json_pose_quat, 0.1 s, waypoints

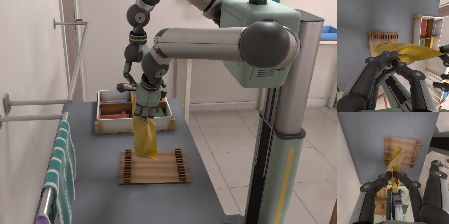R 469 40 334, 2 3 -100, -99 -10 -2, 0, tips 0 -10 146, 23 89 140, 0 6 148, -23 89 140. L 460 161 283, 10 -49 -87, -16 -87 47, 0, tips 0 6 143, 23 3 145, 0 -11 149, -23 2 145. Base. Camera 552 1204 800, -15 -89 -44, -99 15 3
{"right": {"position": [0.469, 0.040, 0.334], "rotation": [0.017, -0.741, 0.671, 0.000], "gripper": 0.000, "thumb": [0.000, -0.010, 0.146], "index": [0.023, 0.089, 0.140], "middle": [0.000, 0.006, 0.148], "ring": [-0.023, 0.089, 0.140]}, "left": {"position": [0.460, 0.161, 0.283], "rotation": [0.250, 0.964, -0.067, 0.068], "gripper": 0.000, "thumb": [0.000, 0.006, 0.143], "index": [0.023, 0.003, 0.145], "middle": [0.000, -0.011, 0.149], "ring": [-0.023, 0.002, 0.145]}, "base": [0.000, 0.000, 0.000]}

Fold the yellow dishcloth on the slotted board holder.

{"right": {"position": [0.469, 0.039, 0.339], "rotation": [-0.003, -0.747, 0.665, -0.017], "thumb": [0.000, 0.002, 0.141], "index": [0.023, 0.090, 0.139], "middle": [0.000, -0.012, 0.140]}, "left": {"position": [0.460, 0.159, 0.278], "rotation": [0.260, 0.961, -0.066, 0.061], "thumb": [0.000, 0.001, 0.141], "middle": [0.000, -0.001, 0.145], "ring": [-0.023, 0.003, 0.145]}}
